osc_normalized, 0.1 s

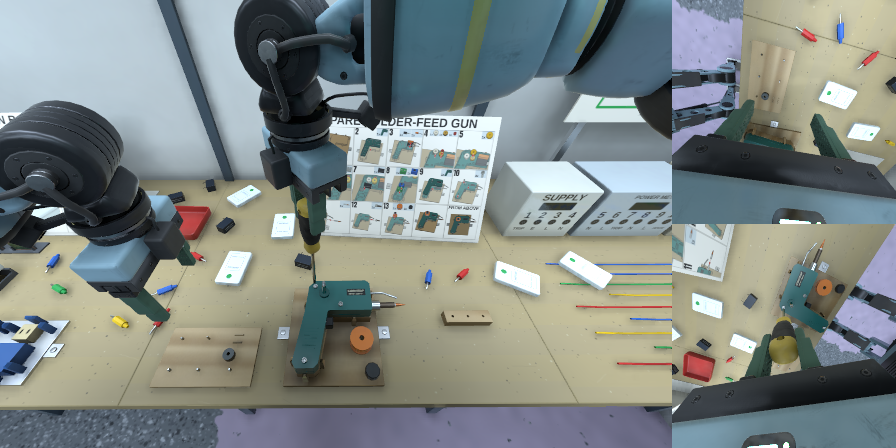R 464 37 248, 0 -1 -100, -81 -58 0, 31. L 397 235 179, 0 0 -100, 100 0 0, 80. Base. Head 0 45. Camera 201 0 498, 71 0 -71, 0 -100 0

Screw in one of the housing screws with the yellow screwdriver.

[-0.001, 0.003, 0.000, -0.002, -0.002, 0.335, 0.99, 0.000, 0.000, 0.000, 0.000, 0.000, 0.000, -0.45, 0.000, 0.000, 0.000, 0.000, 0.000]
